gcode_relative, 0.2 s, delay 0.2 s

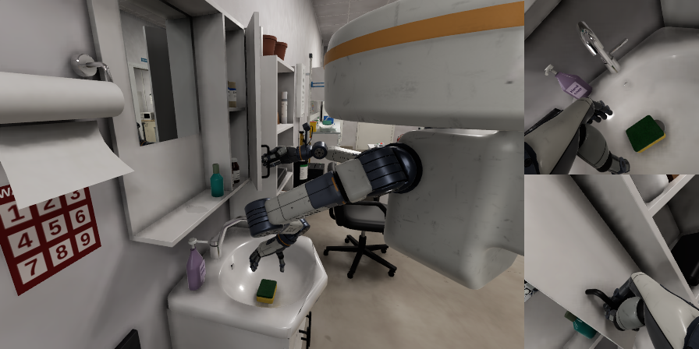R 615 136 1164, 10 96 -25, 99 -11 -1, 0, tips 14 41 124, 21 49 125, 4 48 125, -13 51 121, -27 54 109. L 440 218 796, 2 0 -100, -69 -73 -1, 83, tips 15 2 124, 21 -96 125, 4 -96 125, -13 -96 122, -27 -95 107. Camera -251 609 1375, 85 -45 -27, -48 -88 -2

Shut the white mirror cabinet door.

T1 G91 G1 X7.8 Y19.3 Z-0.1 A-0.1 B0.0 C-0.5 S0.0
T1 M100 (thumb) -1.8 -6.9 2.3
T1 M100 (index) 0.8 4.2 1.3
T1 M100 (little) -1.2 -0.5 0.2
T2 G91 G1 X-3.7 Y1.5 Z4.9 A0.0 B0.0 C0.0 S83.5
